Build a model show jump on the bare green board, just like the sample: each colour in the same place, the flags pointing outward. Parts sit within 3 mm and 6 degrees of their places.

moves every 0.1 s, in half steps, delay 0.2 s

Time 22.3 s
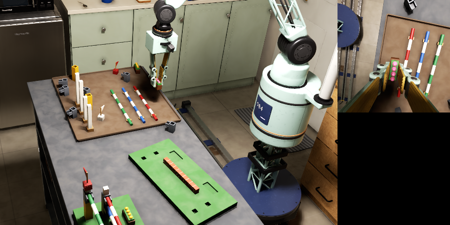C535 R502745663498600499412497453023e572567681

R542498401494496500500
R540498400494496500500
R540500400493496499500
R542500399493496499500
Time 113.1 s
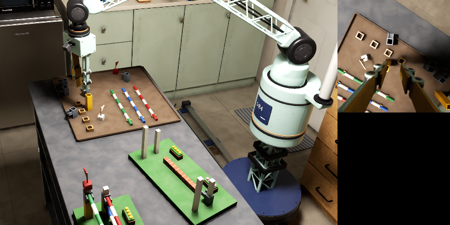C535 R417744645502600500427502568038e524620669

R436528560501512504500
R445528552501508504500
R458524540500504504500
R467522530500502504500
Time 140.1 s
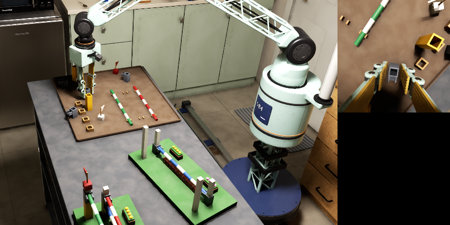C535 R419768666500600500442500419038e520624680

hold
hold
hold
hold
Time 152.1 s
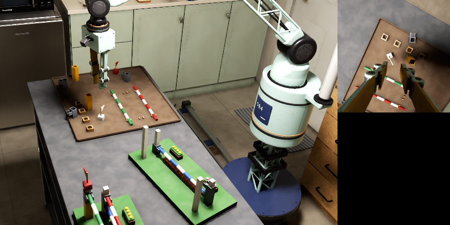C535 R438730631502600500433501574038e541599663

R427520577501528504500
R426522579501528504500
R427522577501528504500
R426526575501528504500
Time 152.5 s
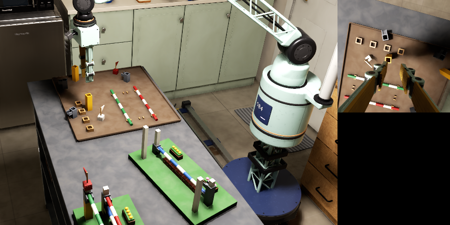C535 R422734649502600500450501587038e530611672

R427530577501528504500
R428534574501526504500
R431540571501522504500
R440542561501514504500
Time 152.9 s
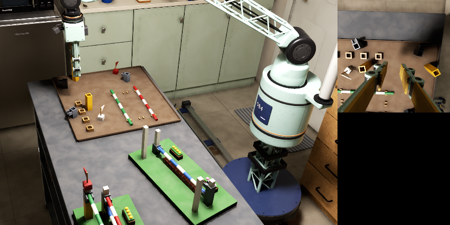C535 R404740668502600500473501596038e516632683

R451544550501508504500
R464544534501506504500
R474542521
R486532508
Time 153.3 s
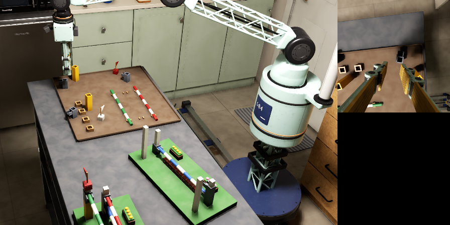C535 R392749681502600500483501599038e507651689

R494520502
R497510499
R497504499
hold
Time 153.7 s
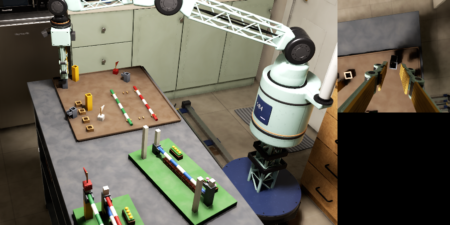C535 R390755684501600500484500599038e506655690

hold
R501514497
R503532497
R501544497
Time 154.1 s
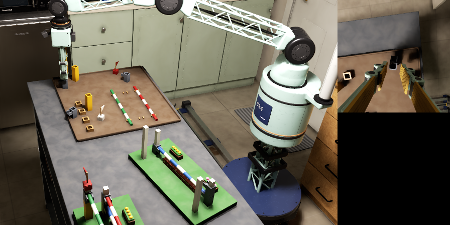C535 R389755684500600500484500599038e506655690

R499546498
R500538500
R500526500
R500512500
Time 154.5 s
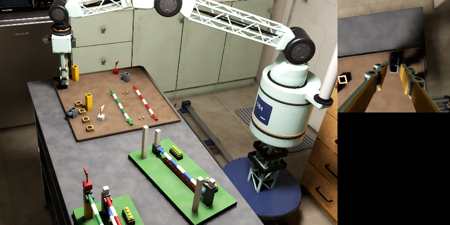C535 R390764683501600500484500599038e505658689

hold
hold
R500498500500500500476
R500500500
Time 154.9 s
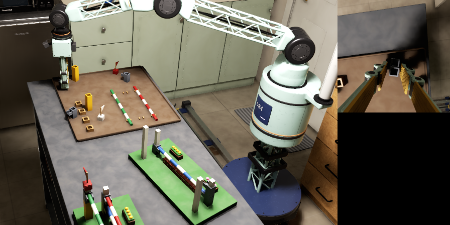C535 R390767683500600500484500599038e505659689

hold
hold
hold
hold
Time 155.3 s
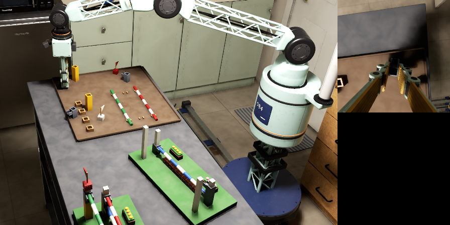C535 R390767683500600500484500599023e505659689

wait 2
R500484500
R500464500
R505446496
R511438489500496500500
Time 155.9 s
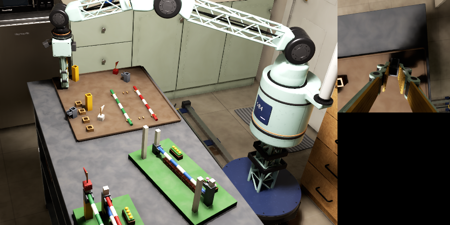C535 R390766683500600500484500599023e505658689

R528436474500490500500
R543436457500484500500
R556444445501474497500
R561452441501468497500
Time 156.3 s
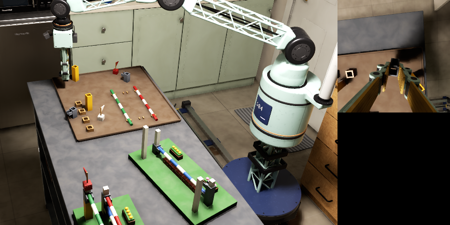C535 R393754680499600500480500598023e509646688

R563462438500464496500
R566466439499464496500
R565472437499464496500
R565472437500464496500
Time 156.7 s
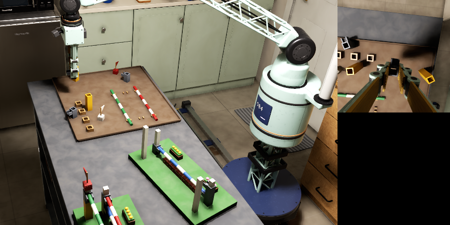C535 R406743667499600501458499591023e519625681

R565474435500464496500
R566478435500464496500
R566478435499462498500
R566480435499462498500
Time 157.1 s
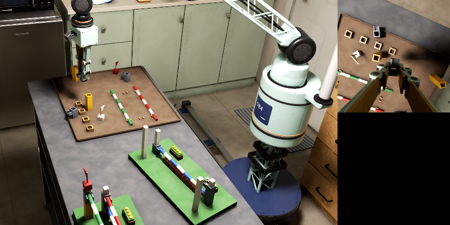C535 R420737653499600501435499576023e529610673

R567482436499464496500
R565484435499464496500
R566484435500464496500
R568484434500464496500
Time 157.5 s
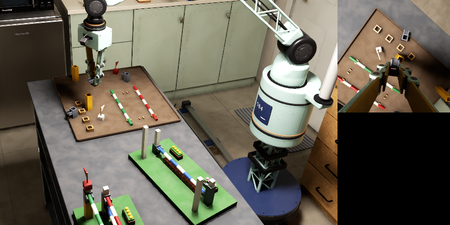C535 R437732637498600500414498551023e542597664

R566486435499464496500
R566486435499464496500
R566486435499464498500
R566486435501464497500
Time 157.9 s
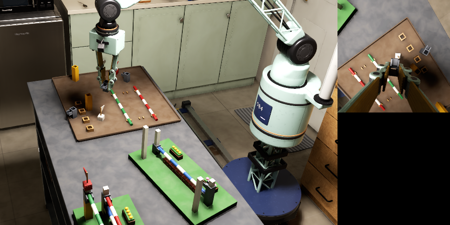C535 R450730624499600501404499528023e550591659

R566488435499464498500
R568488434499464496500
R566488435499464496500
R566488435499464496500
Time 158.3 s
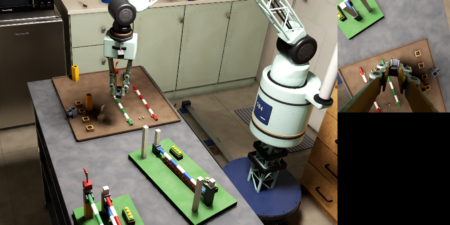C535 R466727608498600501400498497023e562583650

R568492434500462496500
R568492434499464498500
R568494434499464498500
R566496435499464498500
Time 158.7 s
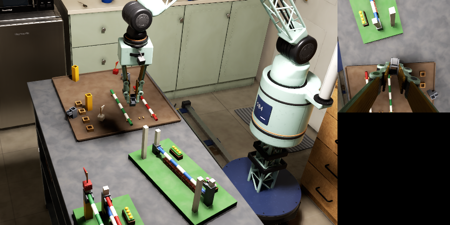C535 R479724595499600501404499472023e568580645

R565500435499468496500
R563502438499474496500
R556508445499484496500
R545514456499490498500
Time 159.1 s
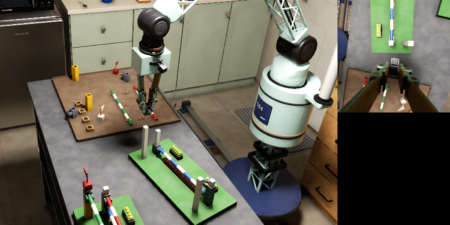C535 R494724580499600501415500447023e577577638

R527524472
R516526485
R506526493
R502518499497500499500
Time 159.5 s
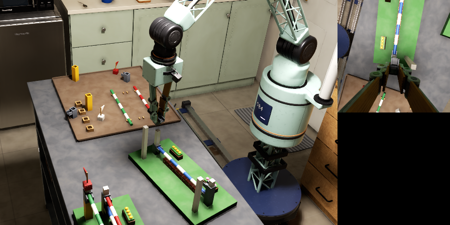C535 R504727571499600502420500440023e581577632

R499510503
hold
hold
hold
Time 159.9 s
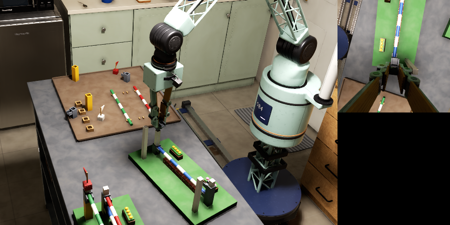C535 R505731570500600501420500440023e580579631

R499500498497500497500
R497500499490500491500
R496502501487498490500
R499508503
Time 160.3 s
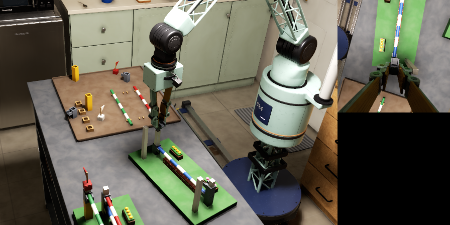C535 R505731570501600499420500440023e578579632

R501510502
R500510500
R500510500
R499510498
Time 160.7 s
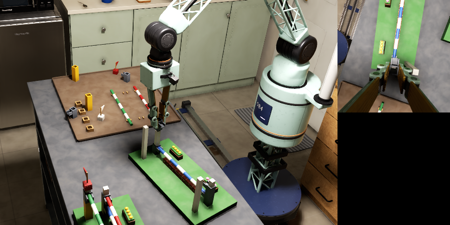C535 R505732570505600494421500439023e577579634

R499508498
R500508500
hold
R500502500
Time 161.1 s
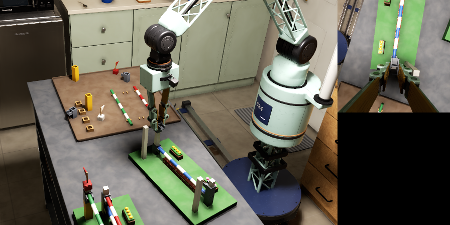C535 R504734570505600494421500439023e576580633

hold
R500500500
hold
R500508500
R500520500
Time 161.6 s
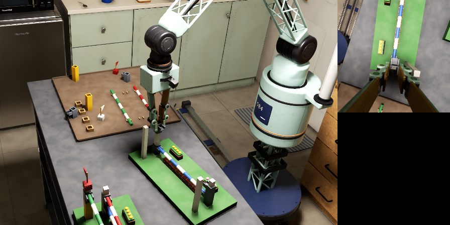C535 R505735570505600494421500439023e576580633

R500536500
R500548500
R500552500
R500544500
